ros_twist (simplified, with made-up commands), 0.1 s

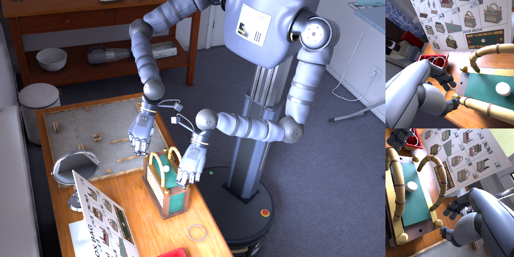R 553 -76 167, 0 0 -100, 92 39 0, 21, tips 15 29 124, 24 65 125, 6 65 125, -10 40 66, -21 39 59. L 547 123 167, 0 0 -100, -94 -35 0, 21, tips 15 -29 125, 24 -65 125, 7 -65 125, -10 -40 66, -21 -39 60. Base. Camera 1247 684 1202, -58 -46 -67, -68 73 9

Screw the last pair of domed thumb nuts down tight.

right_twist: {linear: {x: 0.000, y: 0.000, z: 0.000}, angular: {x: 0.00, y: 0.00, z: 0.00}}
right_gripper: {position: 0.021}
right_thumb: {thumb_x: 0.000, thumb_y: 0.000, thumb_z: 0.000}
right_index: {index_x: 0.000, index_y: 0.000, index_z: 0.000}
right_middle: {middle_x: 0.000, middle_y: 0.000, middle_z: 0.000}
right_ring: {ring_x: 0.000, ring_y: 0.000, ring_z: 0.000}
right_little: {little_x: 0.000, little_y: 0.000, little_z: 0.000}
left_twist: {linear: {x: -0.002, y: 0.010, z: -0.002}, angular: {x: 0.00, y: 0.00, z: 0.00}}
left_gripper: {position: 0.020}
left_thumb: {thumb_x: 0.000, thumb_y: 0.000, thumb_z: 0.000}
left_index: {index_x: 0.000, index_y: 0.000, index_z: 0.000}
left_middle: {middle_x: 0.000, middle_y: 0.000, middle_z: 0.000}
left_ring: {ring_x: 0.000, ring_y: 0.000, ring_z: 0.000}
left_little: {little_x: 0.000, little_y: 0.000, little_z: 0.000}
cmd_vel: {linear: {x: 0.000, y: 0.000}, angular: {z: 0.00}}
